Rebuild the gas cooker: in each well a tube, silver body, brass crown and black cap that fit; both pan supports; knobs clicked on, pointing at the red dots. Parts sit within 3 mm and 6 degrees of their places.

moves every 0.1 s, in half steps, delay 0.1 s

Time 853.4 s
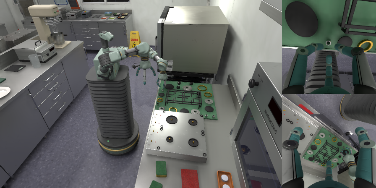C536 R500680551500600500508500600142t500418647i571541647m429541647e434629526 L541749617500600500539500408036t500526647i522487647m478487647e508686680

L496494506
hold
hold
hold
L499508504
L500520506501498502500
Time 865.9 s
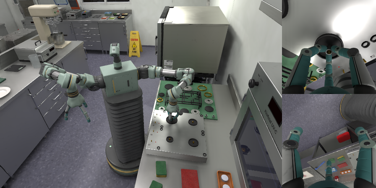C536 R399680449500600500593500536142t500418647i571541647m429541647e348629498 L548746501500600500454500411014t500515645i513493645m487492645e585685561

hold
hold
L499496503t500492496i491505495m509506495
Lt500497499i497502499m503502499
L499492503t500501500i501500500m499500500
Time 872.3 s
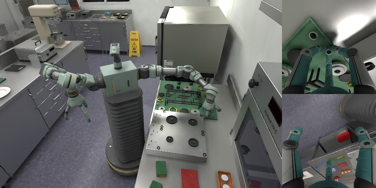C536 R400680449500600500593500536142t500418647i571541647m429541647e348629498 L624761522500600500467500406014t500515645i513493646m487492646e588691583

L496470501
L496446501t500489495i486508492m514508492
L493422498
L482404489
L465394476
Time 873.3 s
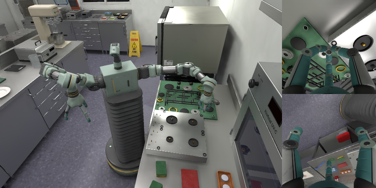C536 R400680449500600500593500536142t500418647i571541647m429541647e348629498 L608735510500600500467500406014t500515646i513493646m487493646e588680577

L397486422
L407498431
L420508442
L442516458
L462522474
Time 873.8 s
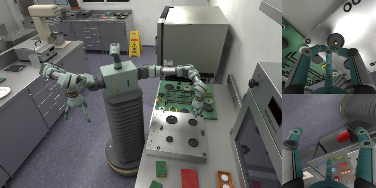C536 R399680449500600500593500536142t500418647i571541647m429541647e348629498 L590735495500600500467500406014t500515646i513493646m487493646e586680566

L481520487
hold
hold
hold
hold
hold
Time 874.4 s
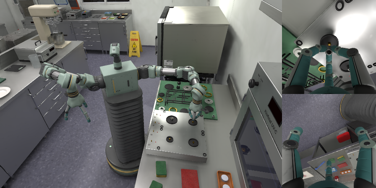C536 R399680449500600500593500536142t500418647i571541647m429541647e348629498 L588738493500600500467500406014t500515646i513493646m487493646e585682564

hold
L501498502
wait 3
L496506501
L496516501
L496526499
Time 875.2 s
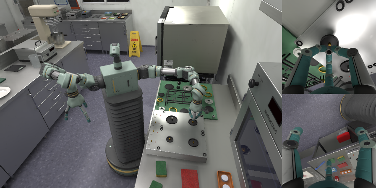C536 R400680449500600500593500536142t500418647i571541647m429541647e348629498 L588739493500600500467500406014t500515646i513493646m487493646e585682564

L496528501
L498528501
L499522503
L499518503
L499510503
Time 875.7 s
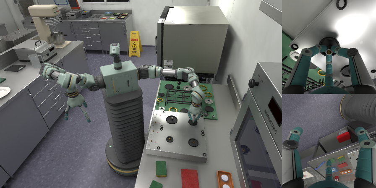C536 R400680449500600500593500536142t500418647i571541647m429541647e348629498 L588745493500600500467500406014t500515646i513493646m487493646e586685564

hold
L499500503
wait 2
Lt500494497i493504496m508504496
L499496503t500501500i499500500m501500500
L498494501t500502500i501499500m499499500
L499490503t500503500i502499500m498499500
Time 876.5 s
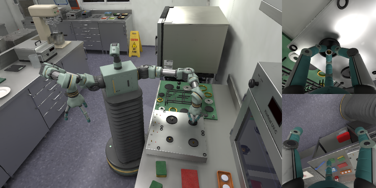C536 R399680449500600500593500536142t500418647i571541647m429541647e348629498 L588746493500600500467500406016t500516646i514492646m486492646e586685564

L499474503t500503500i503498500m497498500
L502458508t500507500i507496500m493496500
L517448528500496500500t500516500i514492500m486492500
L536450554500490500500t500523501i520488501m480488501
L555460579500476500500t500527501i524486501m476486501
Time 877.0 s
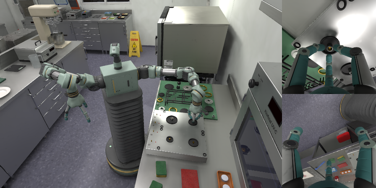C536 R399680449500600500593500536142t500418647i571541647m429541647e348629498 L590739496500600500469500405047t500533646i527485646m473485646e586682567

L564472595500464500500t500520500i519489500m481489500
L570482601500456500500
L571488603500452500500
L570490601500452500500m498499500
L570494601502450499500
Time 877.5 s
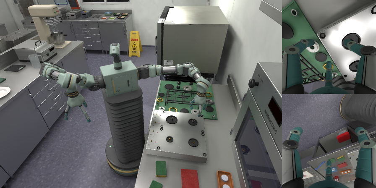C536 R400680449500600500593500536142t500418647i571541647m429541647e348629498 L604735516499600499497499400089t500553646i545474647m455474646e588682585

L570494599502450499500
L570496601502450499500
L570498601500450500500
L568500602500452500500
L568504602500452500500
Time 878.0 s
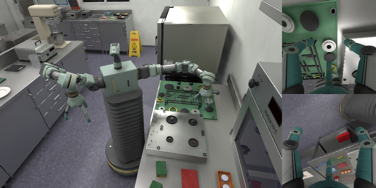C536 R400680449500600500593500536142t500418647i571541647m429541647e348629498 L618735535499600500529500404089t500553646i546474646m454474647e588685600

L568506600502452499500
L570510599501450497500
L567514598501450497500
L567524596501452497500
L562534594500456500500
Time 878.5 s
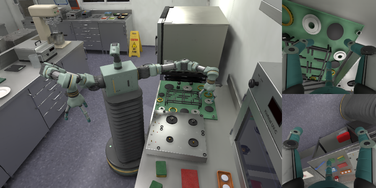C536 R400680449500600500593500536142t500418647i571541647m429541647e348629497 L633737555500600500561500420089t500553646i546474646m454474647e586687609

L552546576500466500500
L537554557500478500500
L521550533
L508540518501496497500
L500522506
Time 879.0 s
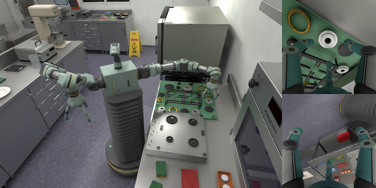C536 R400680449500600500593500536142t500418647i571541647m429541647e348629497 L642749568499600500575500434089t500553646i546474646m454474647e586689611

hold
L496500501
hold
hold
hold
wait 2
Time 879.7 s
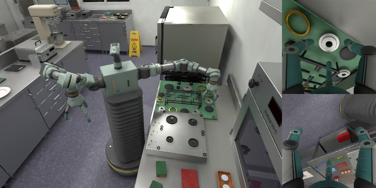C536 R400680449500600500593500536142t500418647i571541647m429541647e348629497 L642750569500600500575500434089t500553646i546474646m454474647e585689611

L496496499
hold
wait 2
L499508503
L499522503
L499536504
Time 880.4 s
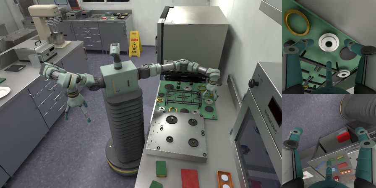C536 R400680449500600500593500536142t500418647i571541647m429541647e348629497 L642752569500600500575500434089t500553646i546474646m454474647e585689611

L499542503
L499540503
L498534501
L496526501
L496518501
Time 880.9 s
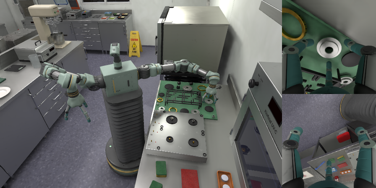C536 R400680449500600500593500536142t500418647i571541647m429541647e348629497 L642760569500600500575500434089t500553646i546474646m454474647e586690610

L496508501498500501500
L498502501
hold
hold
hold
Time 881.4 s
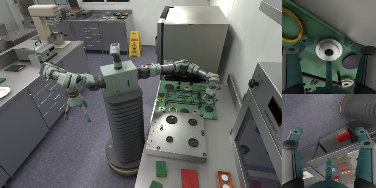C536 R400680449500600500593500536142t500418647i571541647m429541647e348629497 L642762569500600500575500434089t500553646i546474646m455474647e586690610

Lt500495500i496502500m504502500
Lt500488500i489506500m510506500
Lt500492500i494504500m506504500
Lt500490499i487508498m513508498
Lt500498500i498501500m502501500
Lt500491499i489506498m510506498
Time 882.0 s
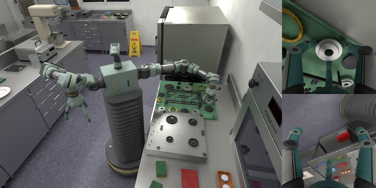C536 R400680449500600500593500536142t500418647i571541647m429541647e348629497 L642762569500600500575500434068t500542646i536479646m464479646e586691610

Lt500478494i473515491m526515491
Lt500466488i460523480m540523480
L496492501t500471490i465521484m535520484
L496478501t500477492i472517488m529517488
L496458499t500481495i477514492m524514492
L494432496t500485496i481512494m520512494
L488410489t500486497i483511495m518511495
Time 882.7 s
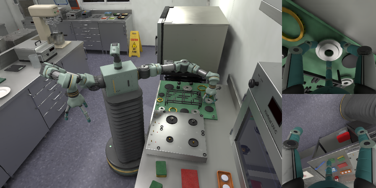C536 R400680449500600500593500536142t500418647i571541647m429541647e348629497 L642757569500600500575500434066t500541646i535479646m464479646e586690611

L476396472t500487497i484511495m517510495
L462394453i484510495
L446404429t500487497
L434422412m516510495
L426440400
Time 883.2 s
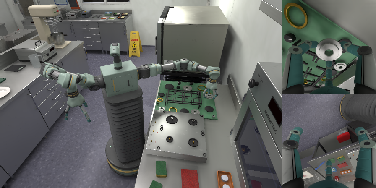C536 R400680449500600500593500536142t500418647i571541647m429541647e348629497 L636739560500600499575500434066t500541646i536480646m464479646e586687609

L420456395
L419468392
L416476390
L416482390
L416486388
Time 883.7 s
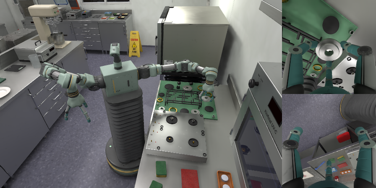C536 R400680449500600500593500536142t500418647i571541647m429541647e348629497 L620732538500600500575500434066t500542646i536480646m464479646e588685598

L414490389e503484419
L416494388e502488409
L416494390e498488408
L417496392
L418502396
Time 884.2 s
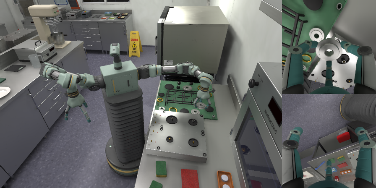C536 R400680449500600500593500536142t500418647i571541647m429541647e348629498 L604731515500600500575500434066t500542646i536480646m464479646e588683581

L424506400
L435510414
L446514429t500486497i483510495m517511495
L462518453
L476520472
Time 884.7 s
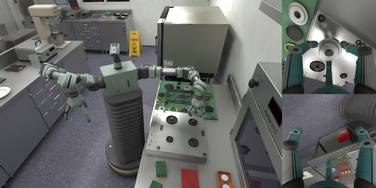C536 R400680449500600500593500536142t500418647i571541647m429541647e348629498 L590733496500600500575500434066t500541646i536480646m464480646e586684565

L488512489
hold
L498498501
hold
hold
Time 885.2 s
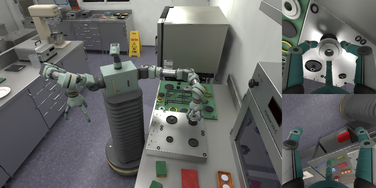C536 R400680449500600500593500536142t500418647i571541647m429541647e348629498 L588736493500600500575500434066t500542646i536480646m464480646e585685563

hold
L496508501
L496522501
L495534504
L497538503
L497534503
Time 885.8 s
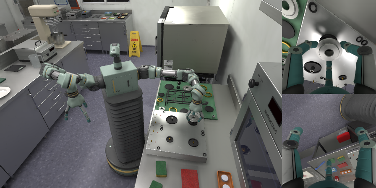C536 R400680449500600500593500536142t500418647i571541647m429541647e348629498 L588741493500600500575500434066t500542646i536480646m464480646e586688564

L499530503
L499522503
L499516503
hold
hold
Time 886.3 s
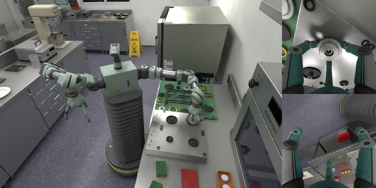C536 R400680449500600500593500536142t500418647i571541647m429541647e348629498 L588746493500600500575500434066t500542646i535480646m464480646e586691564

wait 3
L499498503
hold
Li484511495m516511495
hold
hold
Lt500493499i492505498m508505498
Lt500499500i500500501m501500500
L499496503t500501500i501499500m499499500
L499490503t500503500i502499500m498499500
L500476506t500504500i503498500m497498500
L500460515t500508500i507496500m493496500
L503456541t500515500i514492500m487492500
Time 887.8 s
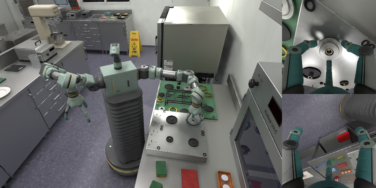C536 R400680449500600500593500536142t500418647i571541647m429541647e348629498 L588744494500600500575500434076t500547646i540477647m460477646e586689565

L506460572t500516500i515491500m486491500
L512470603
L515478625
L517486637
L516490642
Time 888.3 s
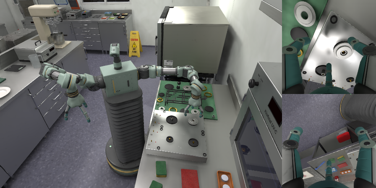C536 R400680449500600500593500536142t500418647i571541647m429541647e348629498 L591738516500600499575499434109t500563647i554469647m446469646e589687584

L516494642m499500500
L516496642
L516498642
L516500642
L516500642
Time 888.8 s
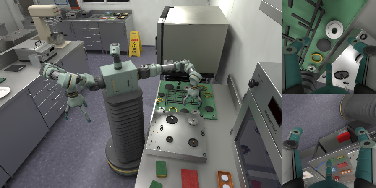C536 R400680449500600500593500536142t500418647i571541647m429541647e348629498 L594738545500600499575500434109t500563646i554469647m446469646e585688612

L516500642
L516500642
L516502642
L516504642e437502606
L516504640e431502600
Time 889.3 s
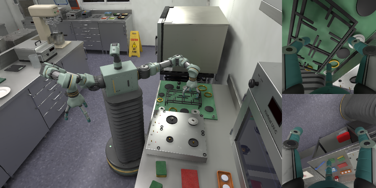C536 R400680449500600500593500536142t500418647i571541647m429541647e349629497 L598738571500600499575500434109t500563646i554469647m446469646e573688638

L516506640e429504592
L516508642
L516512642
L516514640
L516518634e431494560
